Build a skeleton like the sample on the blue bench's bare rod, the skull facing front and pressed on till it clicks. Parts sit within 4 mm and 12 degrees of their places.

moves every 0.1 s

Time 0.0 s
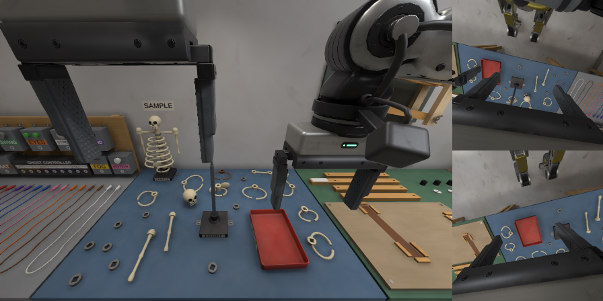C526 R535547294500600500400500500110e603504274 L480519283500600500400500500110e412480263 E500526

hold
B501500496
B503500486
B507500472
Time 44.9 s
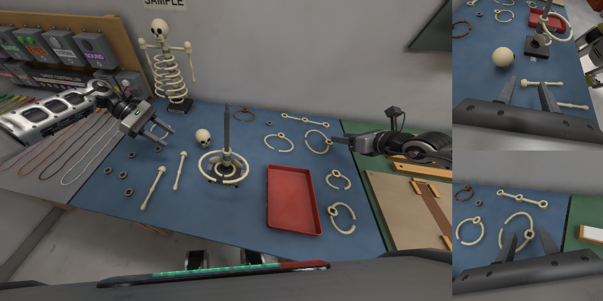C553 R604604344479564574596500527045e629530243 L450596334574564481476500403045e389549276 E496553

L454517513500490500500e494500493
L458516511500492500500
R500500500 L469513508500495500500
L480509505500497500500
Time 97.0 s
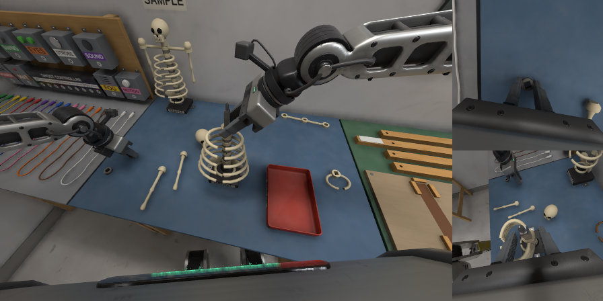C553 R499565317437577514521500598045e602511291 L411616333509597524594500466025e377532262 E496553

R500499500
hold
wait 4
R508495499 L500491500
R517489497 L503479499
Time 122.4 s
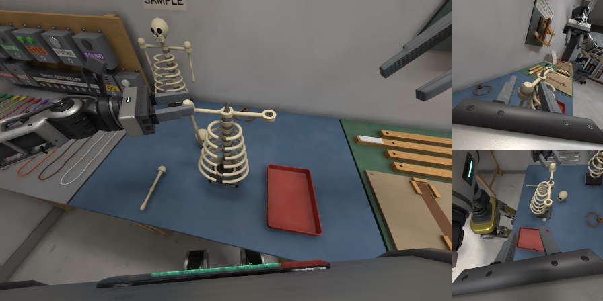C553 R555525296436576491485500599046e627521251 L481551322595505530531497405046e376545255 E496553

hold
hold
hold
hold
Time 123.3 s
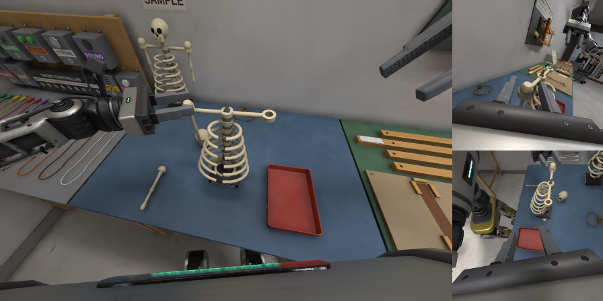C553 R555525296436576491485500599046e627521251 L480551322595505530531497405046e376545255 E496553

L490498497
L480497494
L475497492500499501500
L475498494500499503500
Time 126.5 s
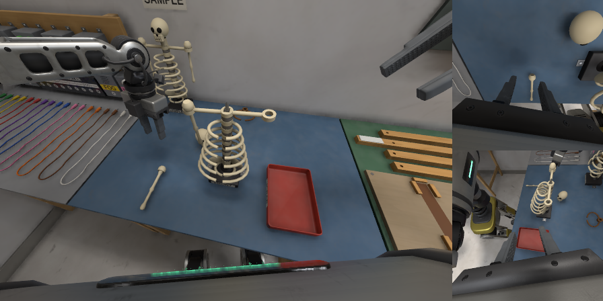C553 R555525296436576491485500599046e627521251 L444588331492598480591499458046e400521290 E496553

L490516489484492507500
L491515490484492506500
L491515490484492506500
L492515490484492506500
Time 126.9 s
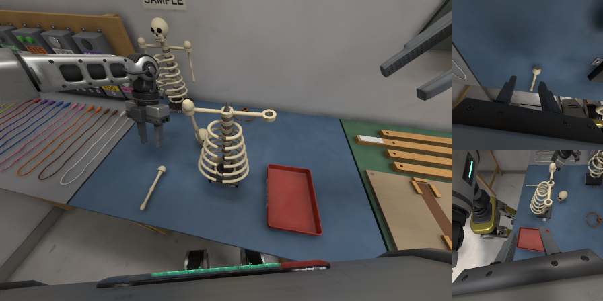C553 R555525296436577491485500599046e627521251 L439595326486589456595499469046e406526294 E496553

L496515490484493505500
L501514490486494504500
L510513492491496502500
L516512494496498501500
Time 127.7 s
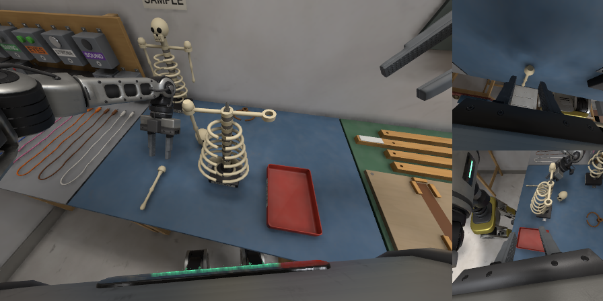C553 R555525296436576491485500599046e627521252 L445603321486577437598500479046e416535299 E496553

hold
hold
hold
L499507497
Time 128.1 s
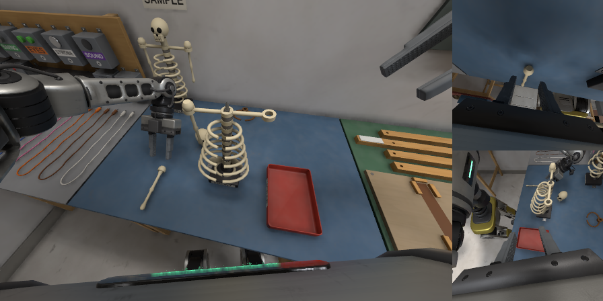C553 R555525296436576491485500599046e627521252 L445604321486577437598500479046e417535299 E496553

L499515494
L499522491
L500524491
L499518494
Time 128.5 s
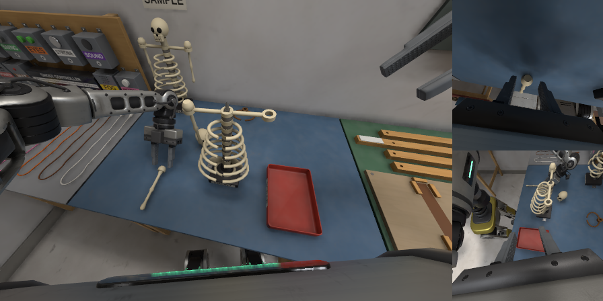C553 R555525296436576491485500599046e627521252 L445612318486577437598500479046e416539298 E496553

L499511497
L500505499
hold
hold
L500500500500500500460
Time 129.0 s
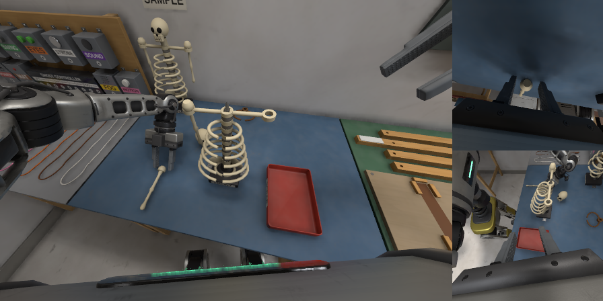C553 R555525296436576491485500599046e627521252 L445615317486577437598500479046e416541298 E496553

L500500500500500500460
L500501500500500500460
L500501500500500500490
L500501500500500500490
L500501500500500500490
hold
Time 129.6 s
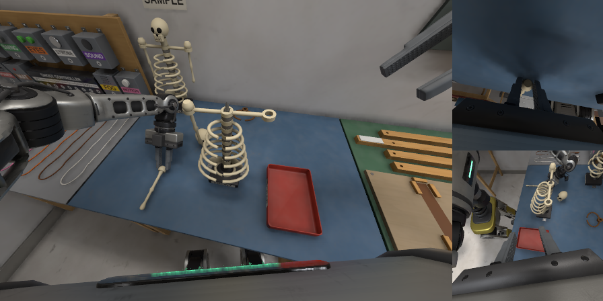C553 R555525296436576491485500599046e627521252 L445615317486576437598500479023e416541298 E496553

hold
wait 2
L500490500
L500478500
L500463500
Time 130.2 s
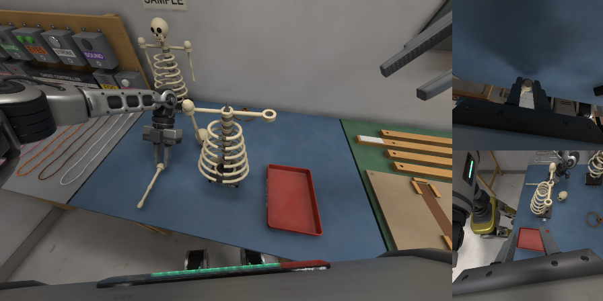C553 R555525296436576491485500599046e627521251 L445609317486577437598500479023e415538298 E496553

L500452500e489470497
L500447500501501500500e490467498
L502449500502502499500e492464496
L505455498507505498500e491462493
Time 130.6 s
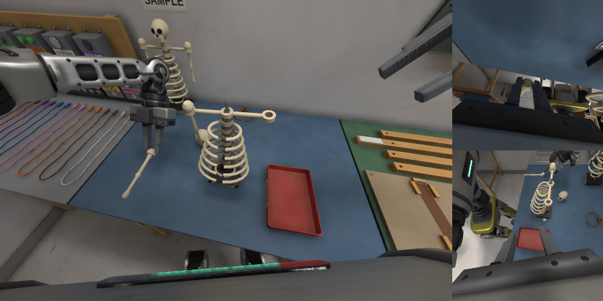C553 R555526296436576490485500599046e628521251 L445588317486579440597500476023e410526296 E496553

L507458497512508497500
L509463496514510496500
L510466497514511495500
L510468498514511494500
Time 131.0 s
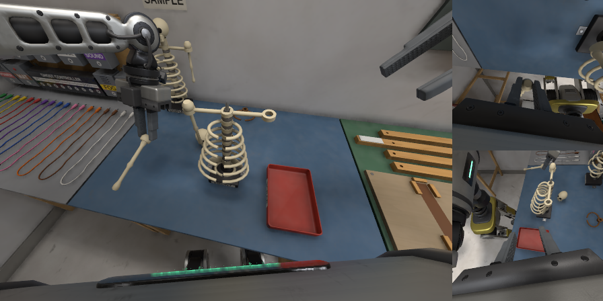C553 R555525296436576491485500599046e627521251 L449572315483590461592500462023e405512291 E496553

L511468497514511493500
L511467497514511493500
L511467497514511493500
L512467497513510492500
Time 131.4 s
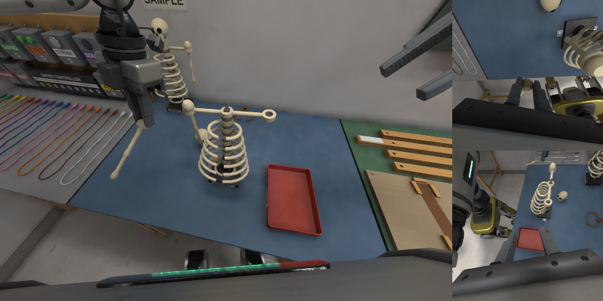C553 R555525296436576491485500599046e627521251 L453559314488597481586500449023e400504285 E496553

L512467497513510491500
L512466497513511490500
L512466497512511490500
L513466496511511490500e491490485
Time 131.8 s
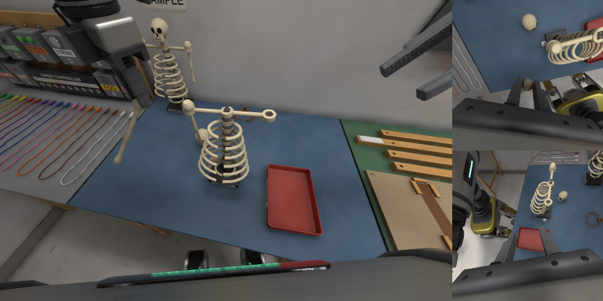C553 R555525296436576491485500599046e627521252 L458545313501600501577500436023e395500279 E496553

L514466496511511489500
L513466496511511489500
L513466496511511488500
L514465495510511488500
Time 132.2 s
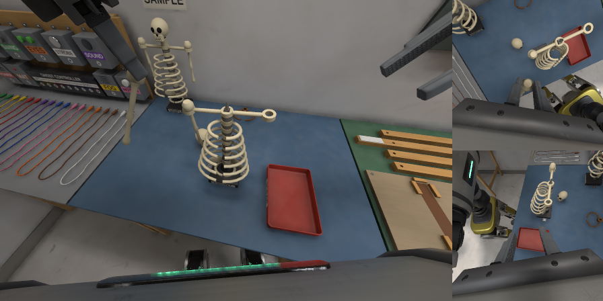C553 R555525296436576491485500599046e627521251 L465528311521596517563500423023e391497273 E496553

L516466495510511487500
L525470497509510487500
L535475498508510487500
L547482501508510487500
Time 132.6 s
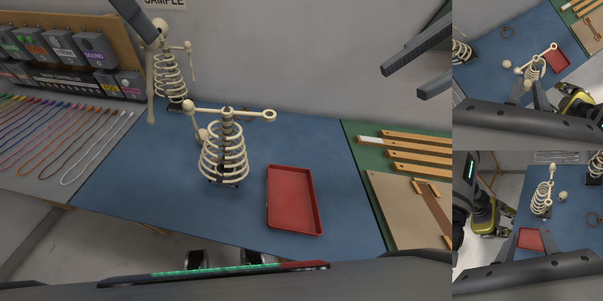C553 R555525296436576491485500599046e628521252 L475516309539589524552500415023e392497273 E496553

L555488502507510487500
L558493503506509488500
L559496503505508488500
L559500504505508489500
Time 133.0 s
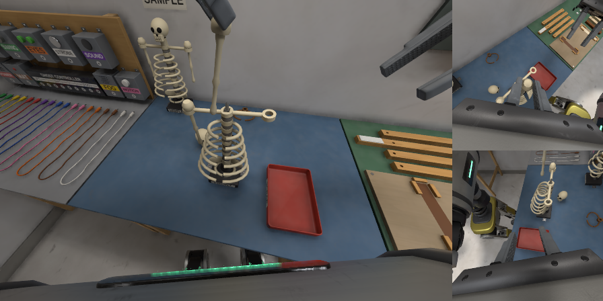C553 R555525296436577491485500599046e627521252 L502513310559576525539500408023e401495282 E496553

L557502505504507490500
L548503504503505492500
L538502503502504494500e522498512
L524501502501503496500
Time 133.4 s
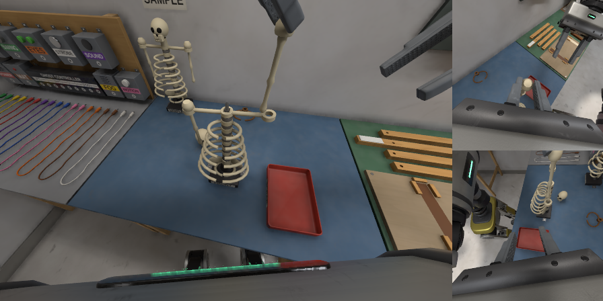C553 R555525296436577491485500599046e627521251 L521514312569569523531500405023e413496290 E496553

L512500502501501498500
L504501501
hold
hold
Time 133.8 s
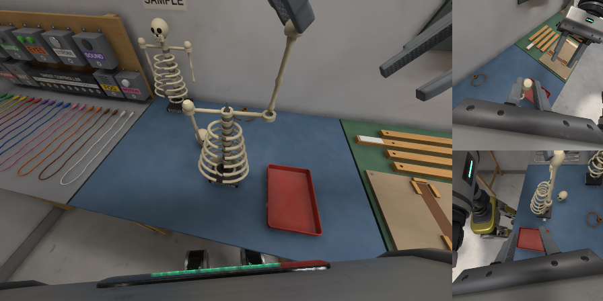C553 R555525296436576491485500599046e627521251 L523514312570568523531500405023e416495291 E496553

L500506500500500499500
L499511500
L499516500499500499500
L499520500
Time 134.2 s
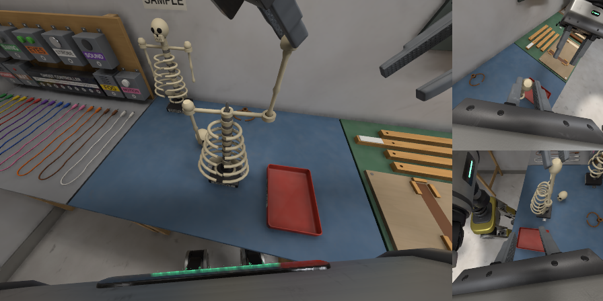C553 R555525296436576491485500599046e627521251 L523519312571567522531499405023e414497291 E496553

L500529500
L500535500
L500539500
L500540500
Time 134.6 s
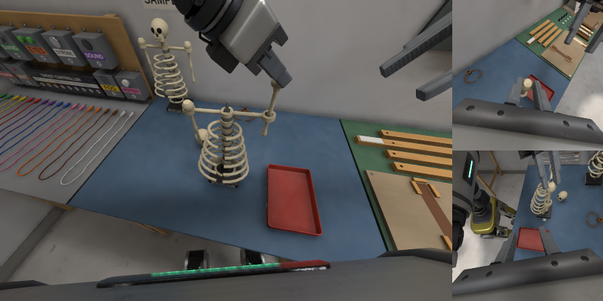C553 R555525296436576491485500599046e627521251 L523534312571567522531499405023e413503293 E496553

L500537500
L500531500
L500523499e499507502
L500517499
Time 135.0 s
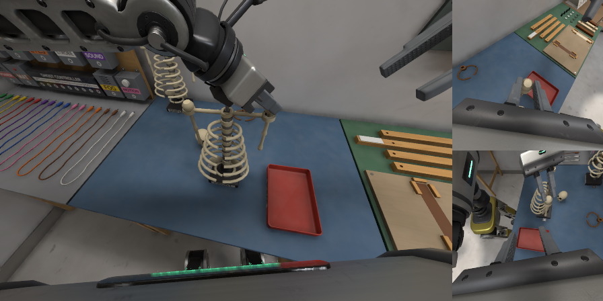C553 R555525296436576491485500599046e627521251 L523546312571567522531499405023e412509295 E496553

L500512499
L499510499500500500523
L500506500
L500502500
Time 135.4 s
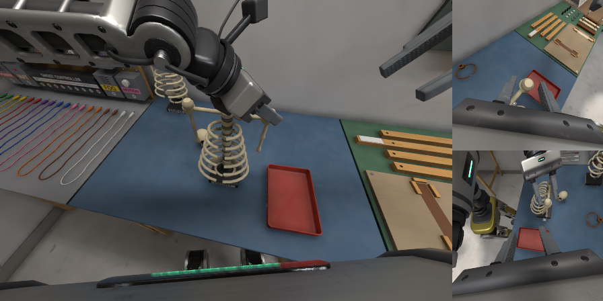C553 R555525296436576491485500599046e627521251 L523550312571567522531499405046e412511295 E496553

hold
hold
hold
hold
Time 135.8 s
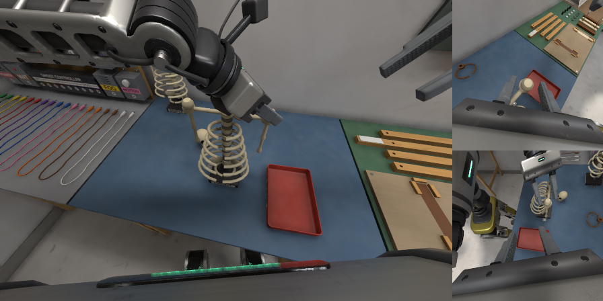C553 R555525296436576491485500599046e627521251 L523550311571567522531499405046e412511295 E496553

L493492498
L485484496
L478477496500501501500
L474474500500502503508
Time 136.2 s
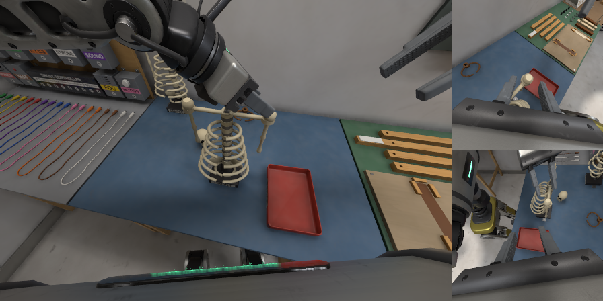C553 R555525296436576491485500599046e628521251 L516542310570568522530499405048e407509292 E496553

L471472514499504507500
L468473527497506510508
R500500500 L465482535496508513500
L462496538496509514507
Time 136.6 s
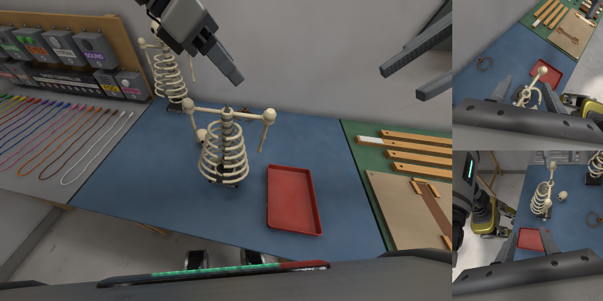C553 R555525295436576491485500599046e627521251 L502533322560579513521500402069e403507289 E496553

L463513537497509514500
L466527535498509513505
L470538532499508512500
L474545528500506511504
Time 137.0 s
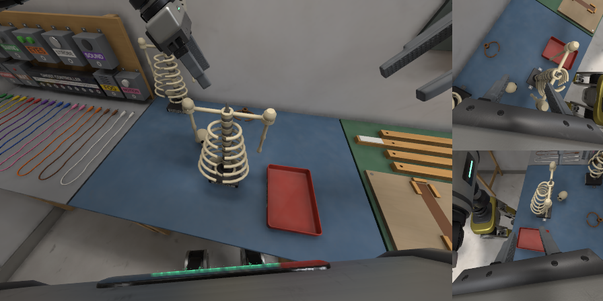C553 R555525295436576491485500599046e627521251 L487545337546589503509499400078e406511292 E496553

L477548524500505510500e505513506
L479550521500504508503
L482551520500504507500
L483553518501504507503
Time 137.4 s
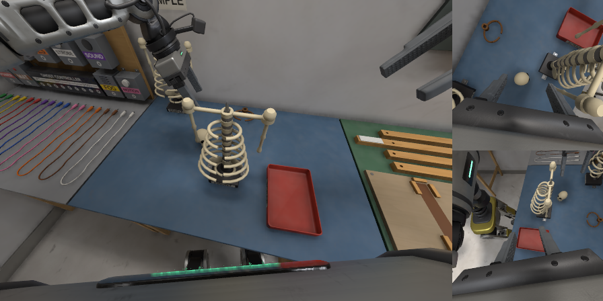C553 R555525295436576491485500599046e627521251 L479567346536593500502499400084e408518294 E496553

L484553517501504507500
L485552515501503506500
L491547509500503505500
L498540501500502504500
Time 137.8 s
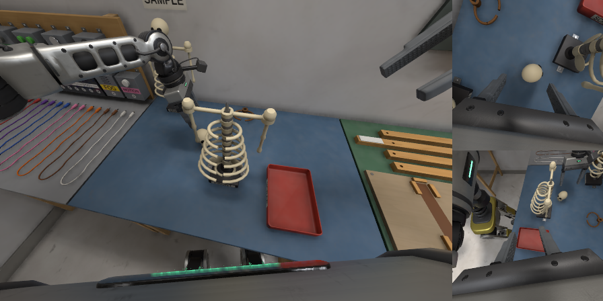C553 R555525295436577491485500599046e628521251 L474586350528596499498500400084e411528297 E496553

L505527494501501503500
L509514489501500501503
L508506490
L504503494500500500500
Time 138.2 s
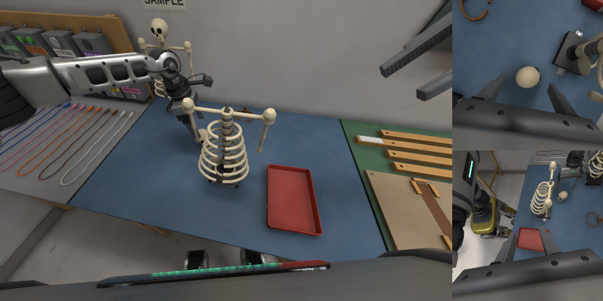C553 R555525295436576491485500599046e627521251 L477594347526597500497500400087e412531297 E496553

L502501498
hold
hold
hold
L502507500
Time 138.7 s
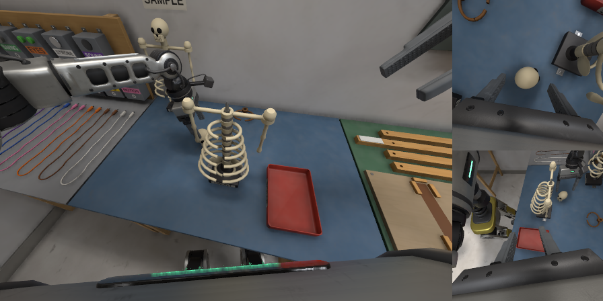C553 R555525295436576491485500599046e627521251 L477595347526597499497500400087e412531297 E496553

L504514500
L505520499
L504521499
L502522500e504507501
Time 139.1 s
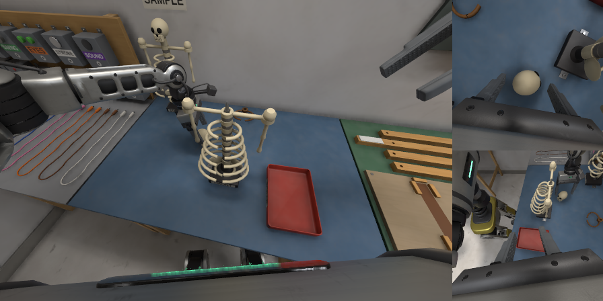C553 R555525295436576491485500599046e627521251 L479602346526597499497500400087e414535298 E496553

L500521500
L500516500
L500510500
L500505500
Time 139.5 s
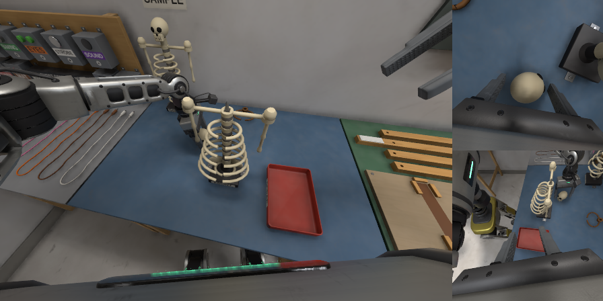C553 R555525295436576491485500599046e627521252 L479609346526597499497500400087e415537298 E496553

L500502500
hold
L500499500500500500460
L500500500500500500460
